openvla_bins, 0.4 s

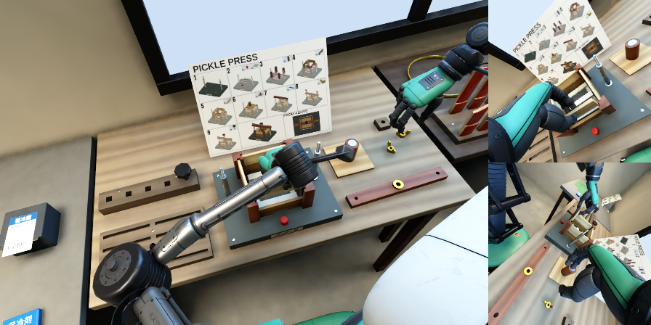R 419 -99 764, 9 58 81, -96 28 -9, 43, tips 15 18 125, 24 76 126, 6 76 126, -10 40 66, -22 39 60. L 97 46 731, 9 63 77, 23 74 -63, 4, tips 15 -36 124, 24 -55 125, 7 -55 126, -10 -42 56, -22 -41 51. Base. Camera 796, -10 -58 -81

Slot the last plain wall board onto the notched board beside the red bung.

128 128 128 128 128 128 114 128 128 128 128 128 128 128 128 128 128 128 128 128 128 128 129 134 137 127 128 127 0 128 128 128 128 128 128 128 128 128 128 128 128 128 128 128 128 128 128
